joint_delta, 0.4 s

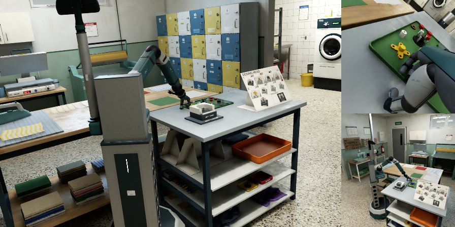R joints 32 45 101 -4 13, 594 -304 1, 9 10 -99, 74 -67 0, 21, tips 17 22 106, 17 72 108, 6 43 74. Torso joints 641. Base. Camera -1533 -404 624, 95 10 -29, 8 -99 -8

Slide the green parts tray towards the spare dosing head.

R494481541478497499t500500500i500500499m500500501 B500500500
